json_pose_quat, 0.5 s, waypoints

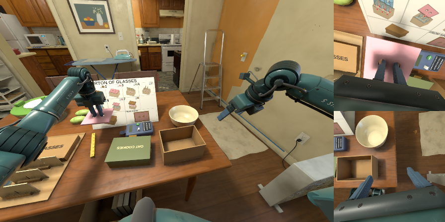R 436 -336 990, 41 9 -91, 22 -98 1, 95. L 631 264 918, 2 0 -100, 1 -100 0, 20. Base. Head -9 36. Camera 116 -14 1273, 80 -13 -58, -16 -99 0
{"right": {"position": [0.436, -0.336, 0.990], "rotation": [0.021, -0.971, -0.110, -0.213], "gripper": 0.095}, "left": {"position": [0.631, 0.264, 0.918], "rotation": [0.001, -1.000, -0.003, -0.009], "gripper": 0.020}, "base": [0.000, 0.000, 0.000], "head": [-0.165, 0.623]}

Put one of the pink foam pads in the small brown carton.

{"right": {"position": [0.439, -0.337, 0.977], "rotation": [0.022, -0.971, -0.110, -0.213], "gripper": 0.044}, "left": {"position": [0.569, 0.161, 0.918], "rotation": [0.003, -0.999, -0.013, -0.049], "gripper": 0.018}}
